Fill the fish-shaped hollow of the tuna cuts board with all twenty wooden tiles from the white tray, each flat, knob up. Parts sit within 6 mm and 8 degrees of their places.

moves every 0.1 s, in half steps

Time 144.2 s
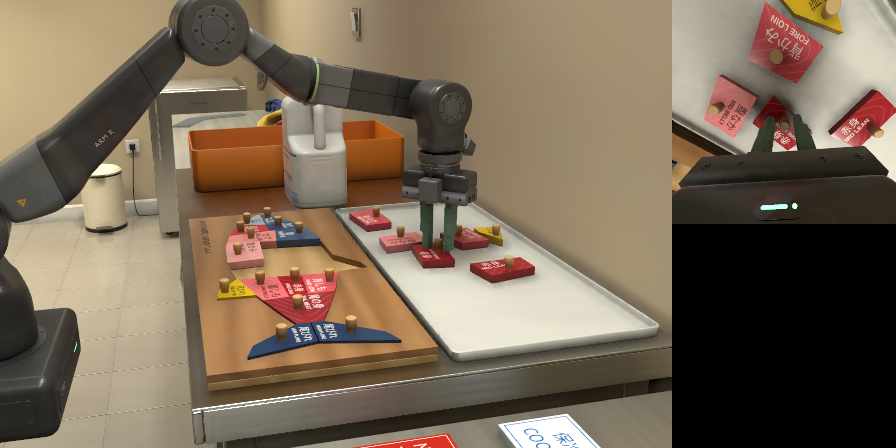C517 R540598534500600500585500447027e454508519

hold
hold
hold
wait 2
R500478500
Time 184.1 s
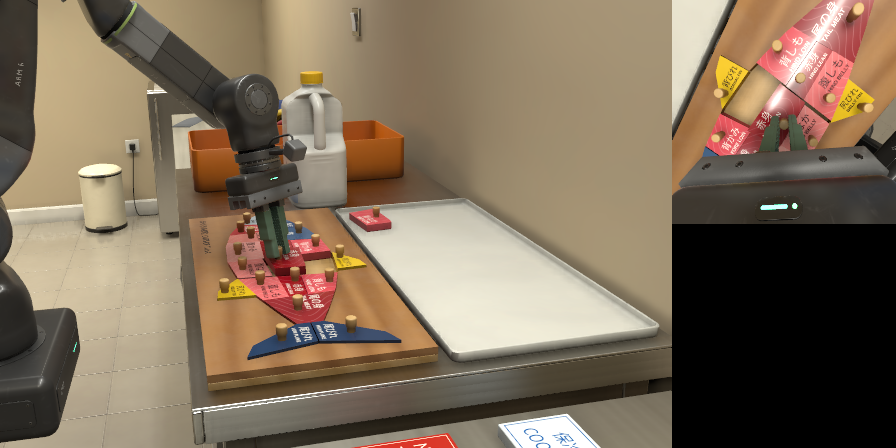C517 R477592513517598487437500423012e405469505

R498510499
R494508502
R492508502
R494506500
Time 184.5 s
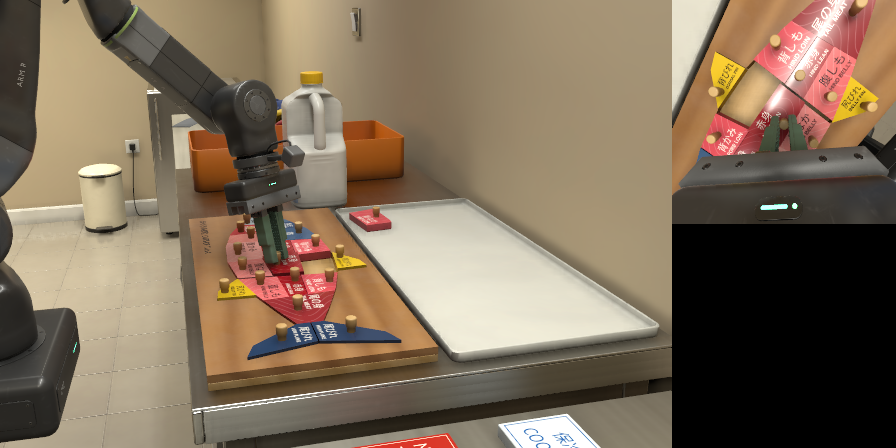C517 R476595513517598487437501423012e405469506

R496504499500500500515
R498502499
hold
hold
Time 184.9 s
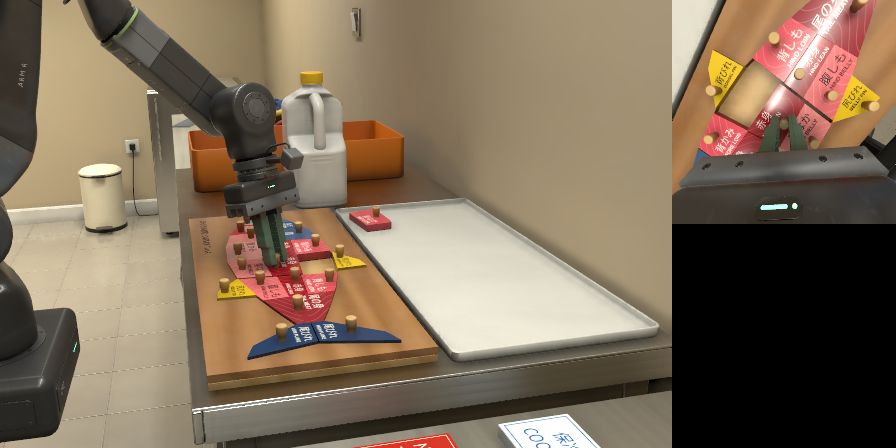C517 R475595513517598487437501423012e406470506

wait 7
R499500498
hold
hold
R498482501
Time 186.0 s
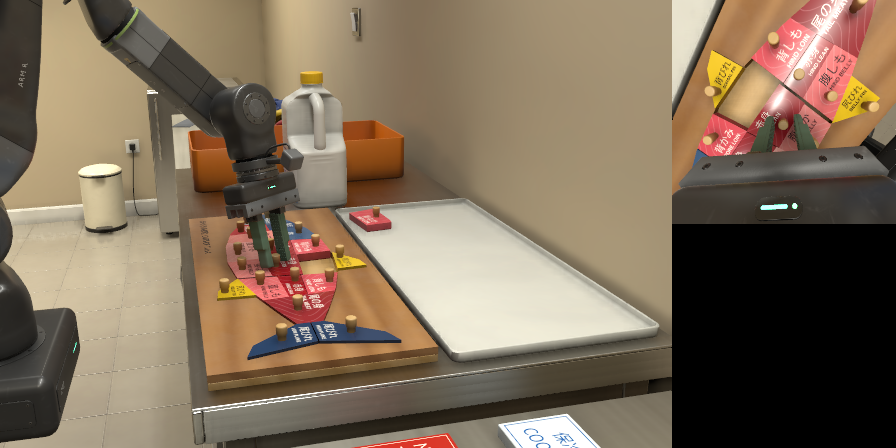C517 R475596513517598487437500423027e406470506

R501464502
R509452518500498500500
R523452539501494502500
R539466568501478504500
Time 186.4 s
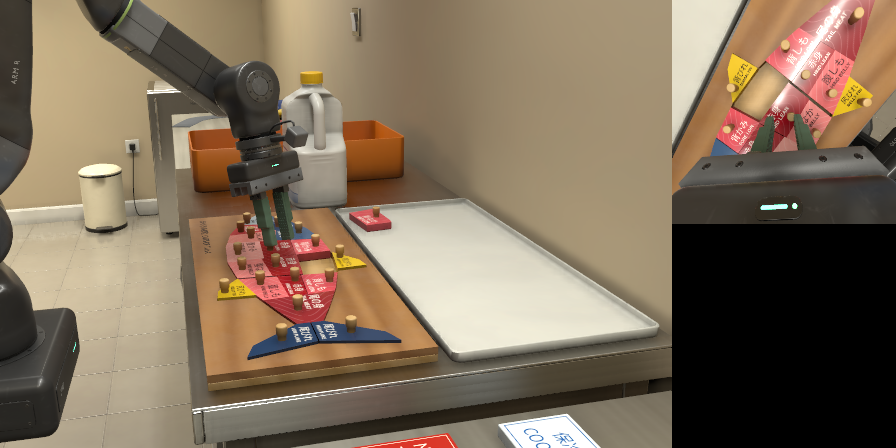C517 R478587517517598487438500421027e402468505

R553482587503462505500
R558494598505450509500
R560498600505444509500
R560498600505440509500
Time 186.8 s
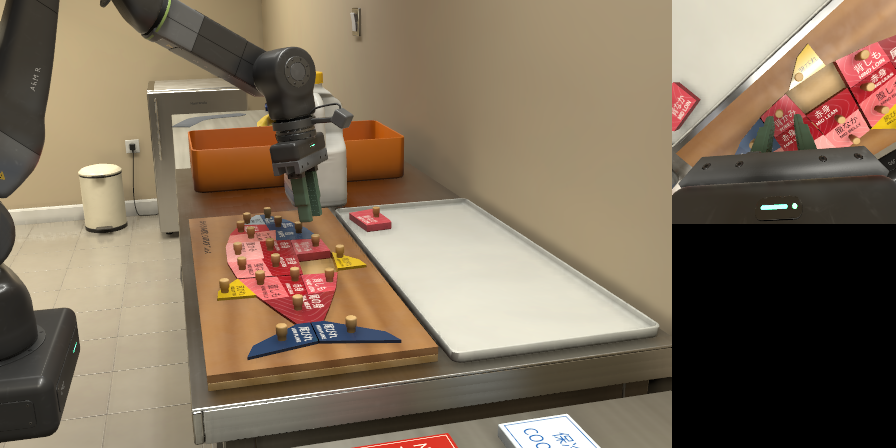C517 R490584537514599495469500405027e411473513

R558498600503440512500
R558498600501440512500
R558500600501440510500
R558500598500440508500
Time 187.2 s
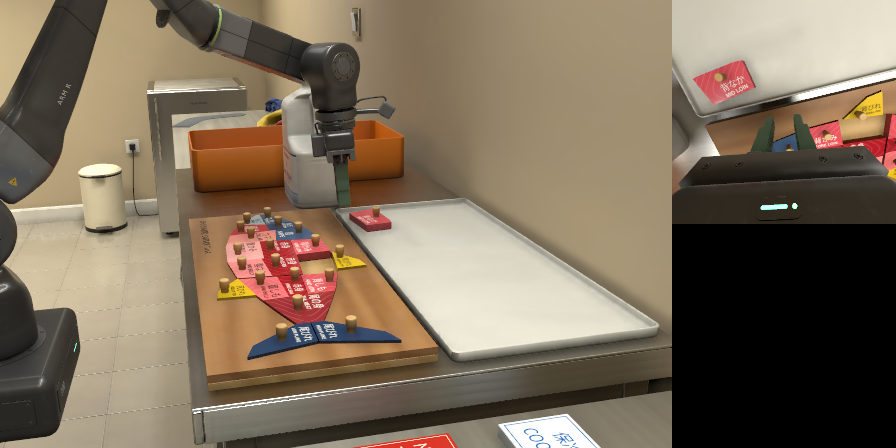C517 R503584559506600500513500401027e424484525

R555502597498442509500
R553510589498456507500
R546518577499474504500
R531524552501488502500
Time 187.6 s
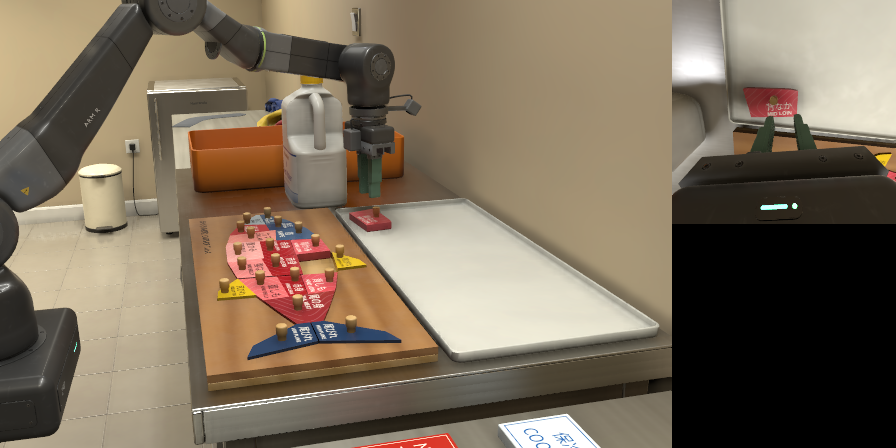C517 R515587579500600499544499410027e436500538

R516524527502496499500
R506514509
hold
hold
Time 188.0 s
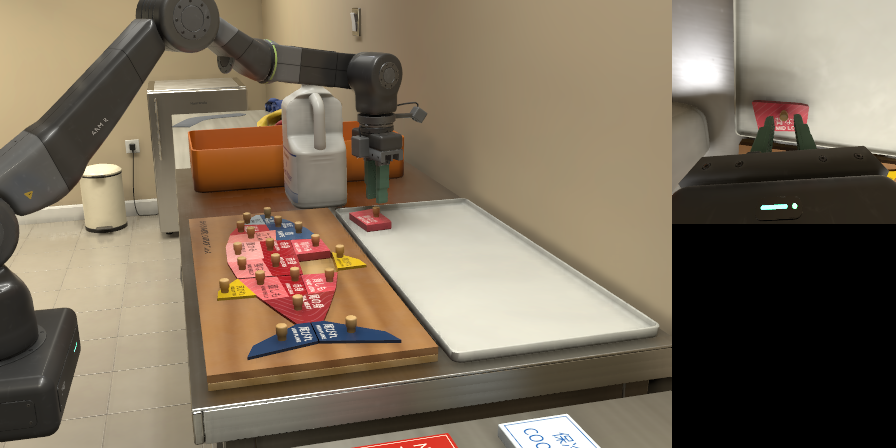C517 R517591583500600500546500411027e439505541

hold
hold
hold
R497496497
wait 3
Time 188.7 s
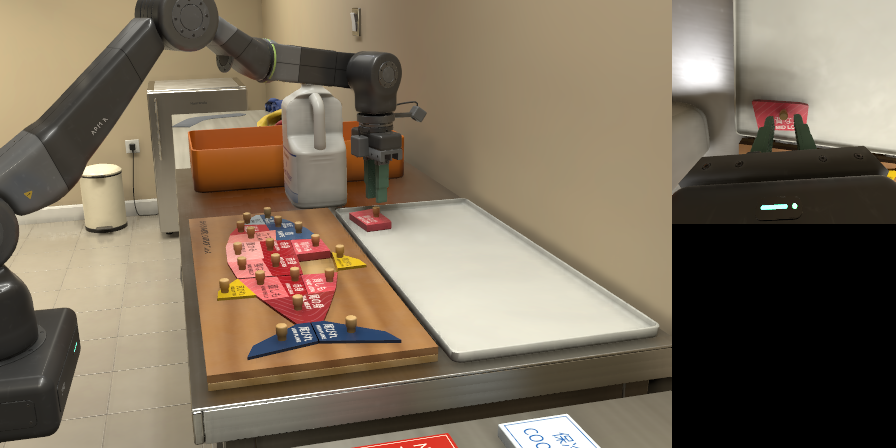C517 R517590583500600500546500411027e438504541

R497518497
R498536499500498500500
R499536498
R499524498
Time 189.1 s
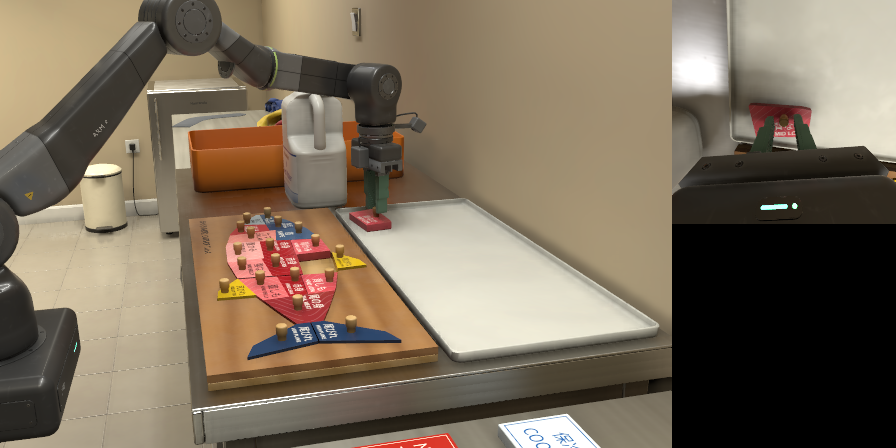C517 R517596583500600500547500412027e439506542

R497512497
hold
hold
R499498498500500500473
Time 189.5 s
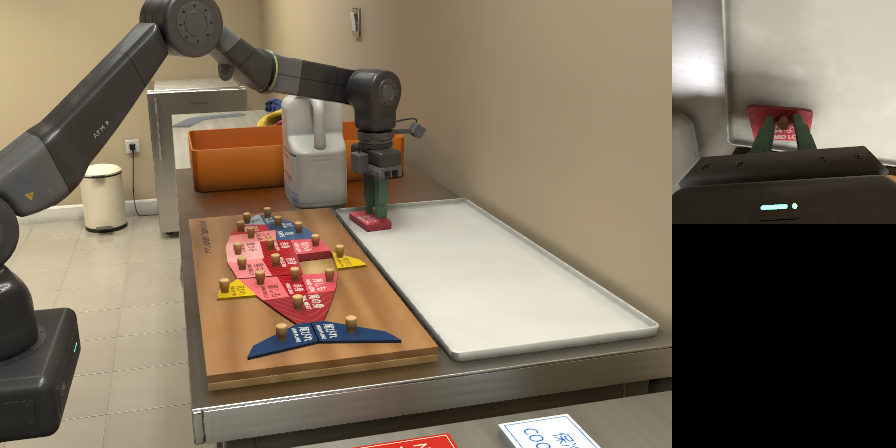C517 R517598583500600500547500412027e440507542

R499498498
hold
hold
hold
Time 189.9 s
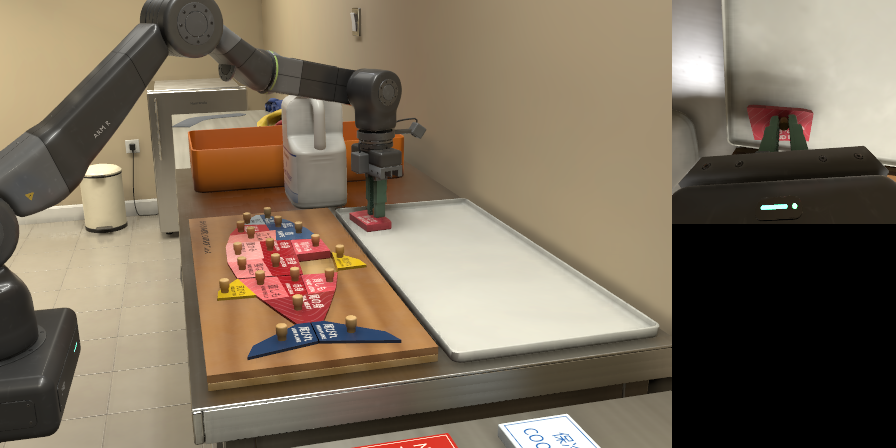C517 R517598583500600500547500412013e440507542

hold
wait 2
R498478499
R497456495
R492436479
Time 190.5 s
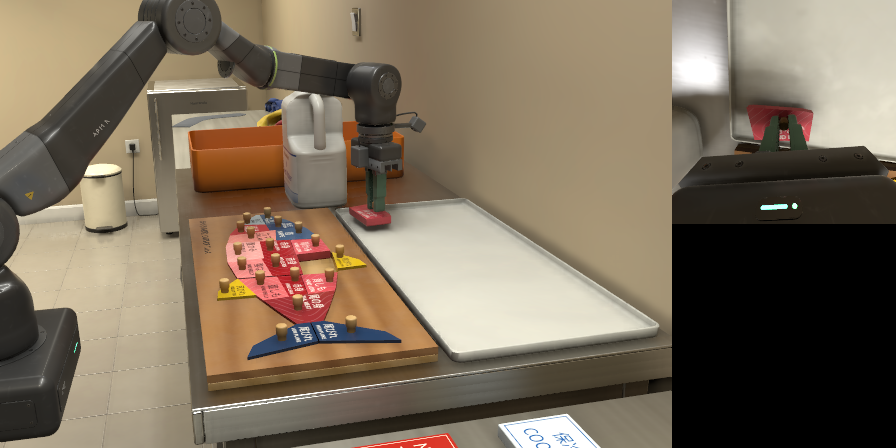C517 R517594583500600500547500412012e439505541

R486430456500502500500
R473444422500506500500
R463468392500508500500
R459486379500510500500
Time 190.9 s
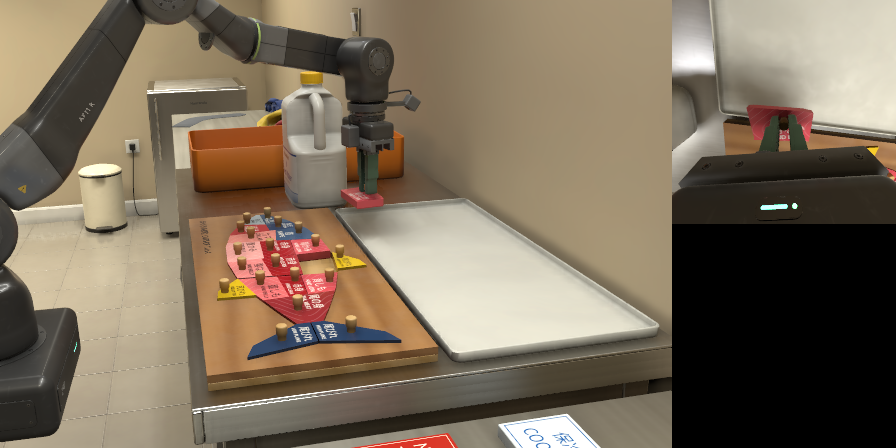C517 R512583568500600500544500410012e432492531

R459494379500512500500
R457498379498512501500
R457500379498512501500
R457500379500512500500
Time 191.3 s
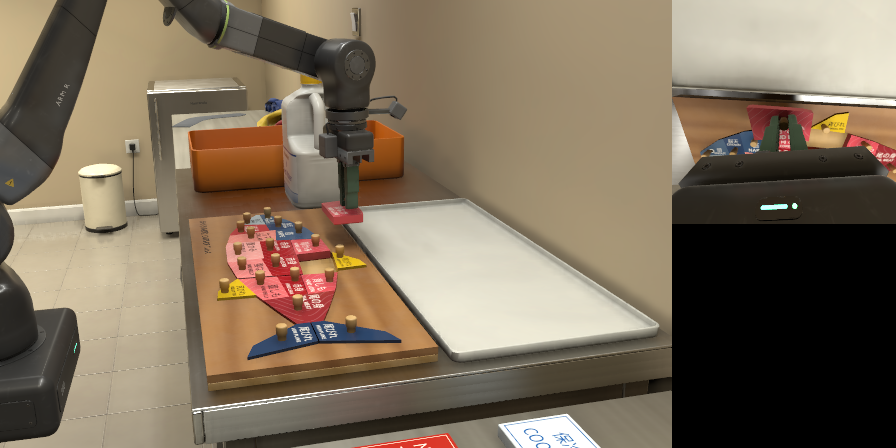C517 R503583542501600500536500407012e424481517

R457502381501512502500
R462514390499508502500
R469528409498506501500
R481536445
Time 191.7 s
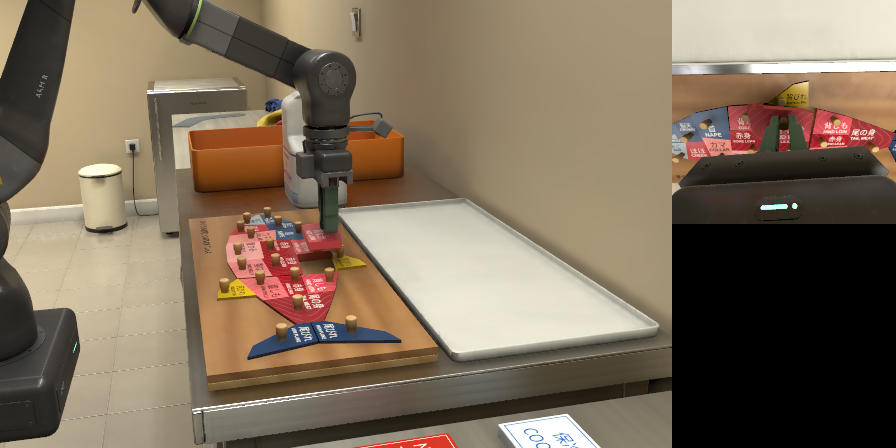C517 R495586518500600500529500404012e419475506

R490536478
R497524495
hold
R498498501
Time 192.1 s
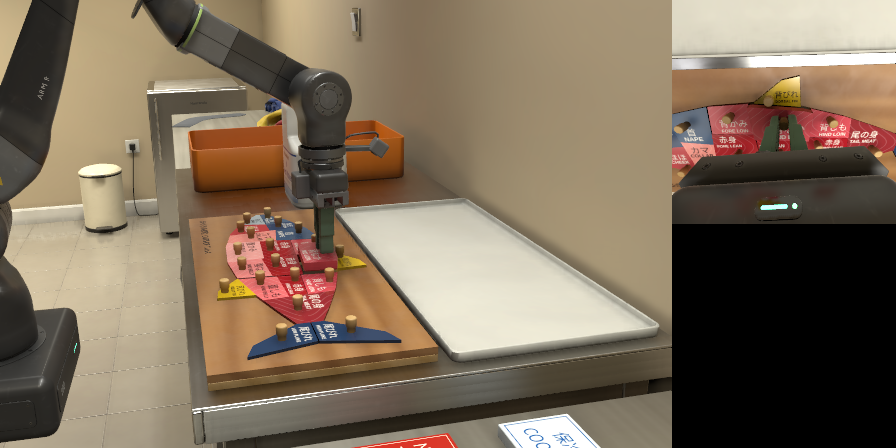C517 R494591515500600500529500404012e421476506

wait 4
R498498501
hold
hold
hold
R498500501
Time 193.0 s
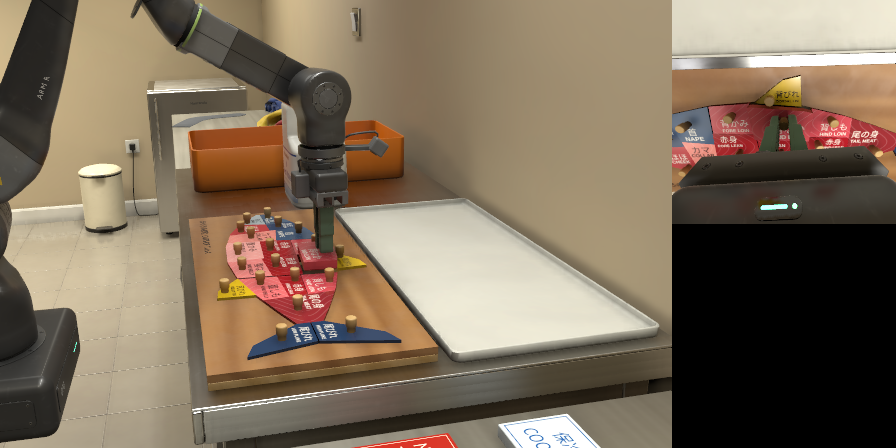C517 R494591516500600500529500404012e421476506

R498504501
R498508499
R498508499
R498508499
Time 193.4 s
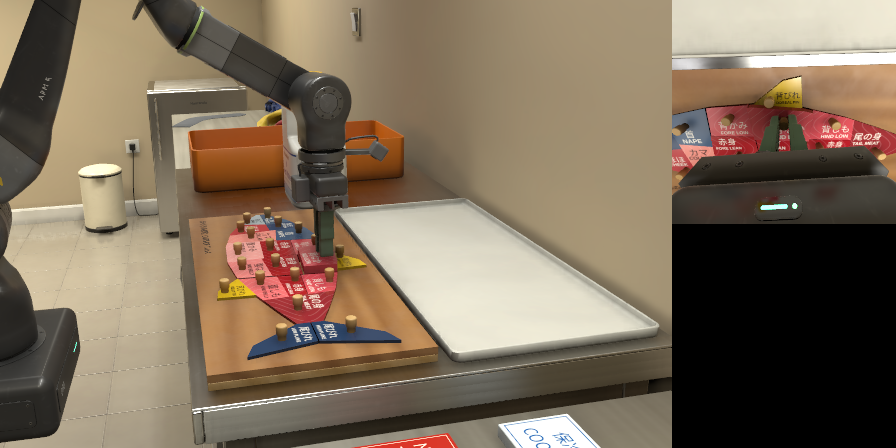C517 R494593516500600500529500404012e422477506

R498508499
R498510499
R498508501
R498506501
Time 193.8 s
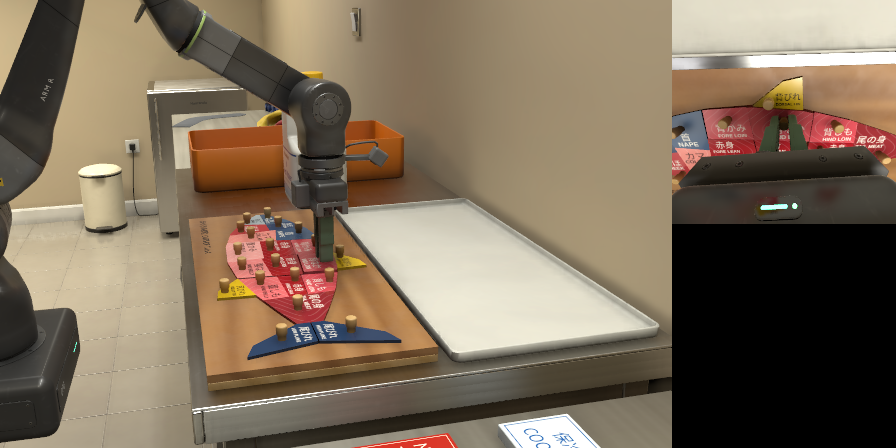C517 R494595516500600500529500404012e423477507

R498504499
R498504499
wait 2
R498498501500500500515
hold
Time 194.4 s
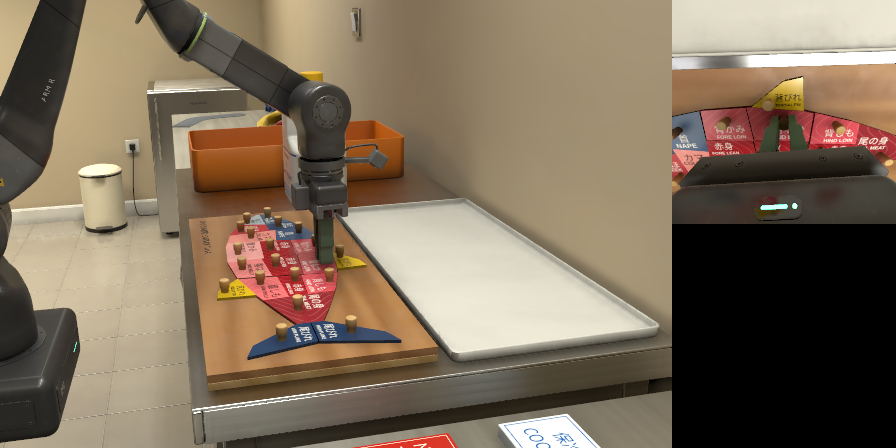C517 R494596516500600500529500404012e423478507

hold
hold
hold
hold
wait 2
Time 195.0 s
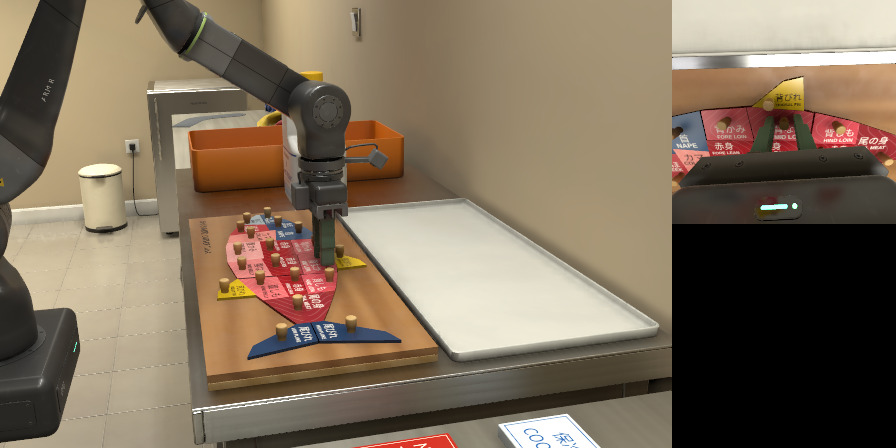C517 R494596516500600500529500404027e423478507

R499480498
R498456499
R493422498
R491398498500502500500
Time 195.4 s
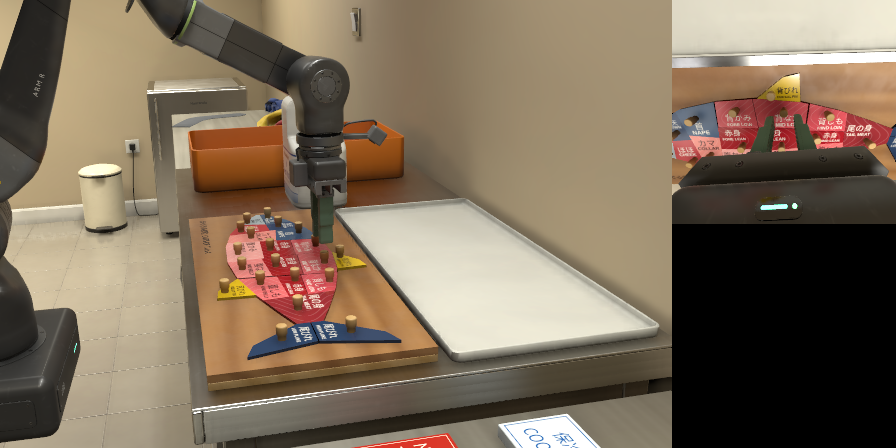C517 R493584516500600500529500404027e418475505

R487382497500504500500
R481378497500506500500
R474376497500506500500
R468378496500504500500
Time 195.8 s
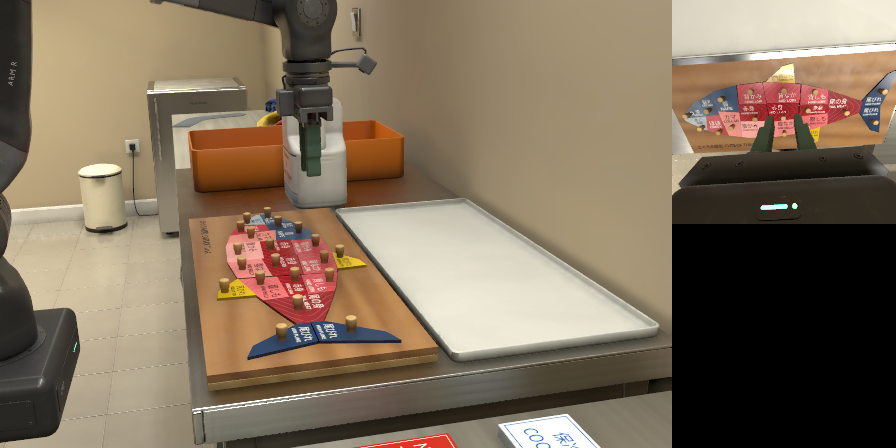C517 R489558515501600500525500403027e405468500

R464388495500504500500
R461402494
R467426494501502502500
R476452496
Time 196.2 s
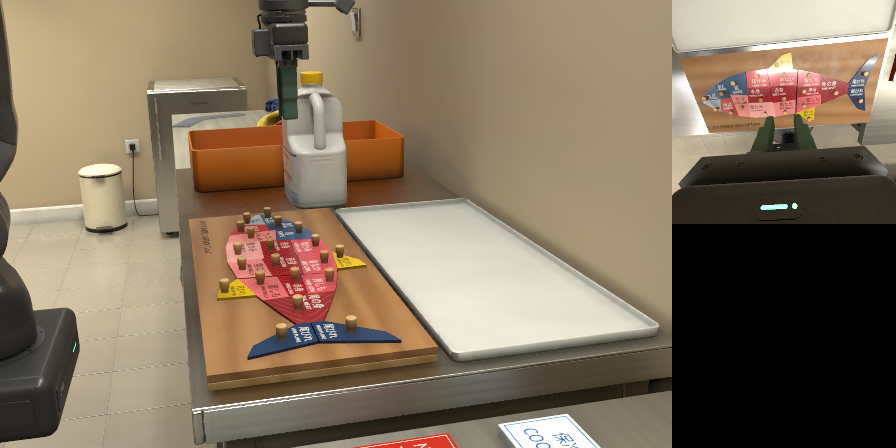C517 R482539514500600500523500403027e393465496

R489478499
R496492499
hold
hold
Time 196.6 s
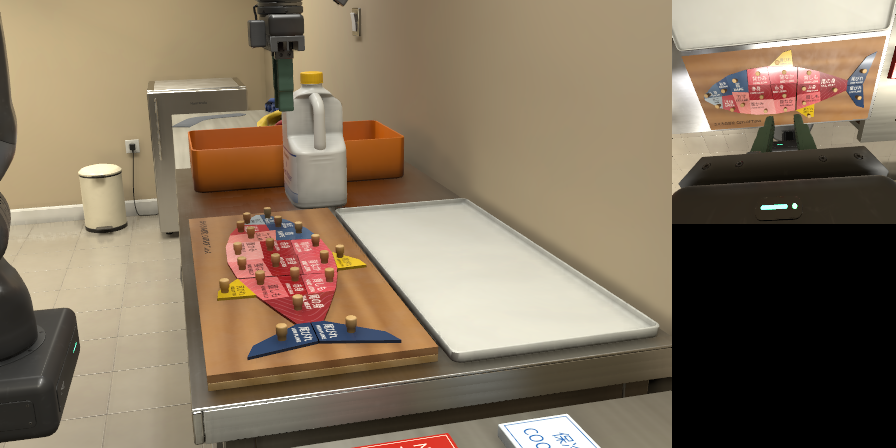C517 R481537514500600500523500403027e391464495

hold
hold
hold
hold
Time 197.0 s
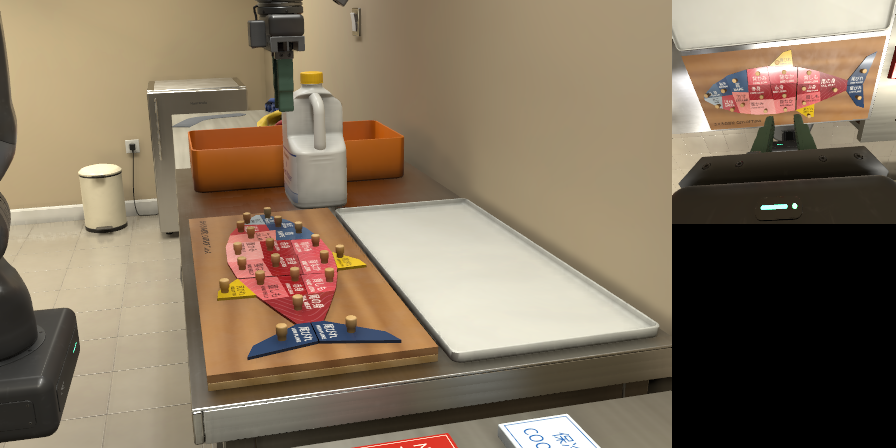C517 R481537514500600500523500403027e391464495

hold
hold
hold
hold
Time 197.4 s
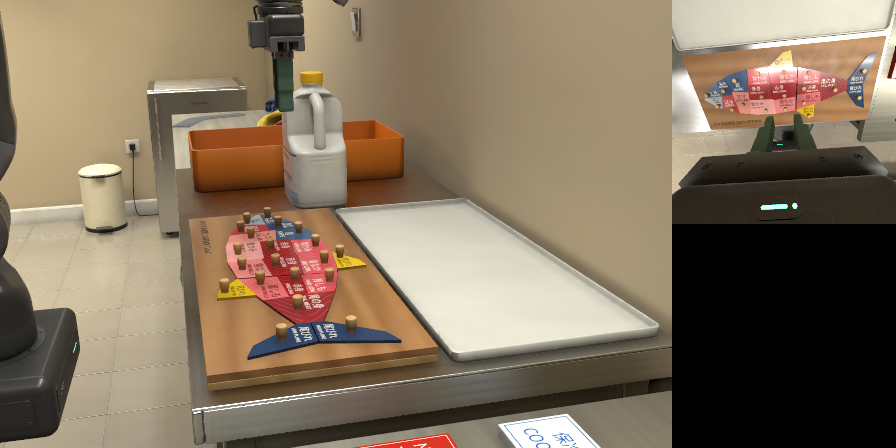C517 R481537514500600500523500403027e391464495

done
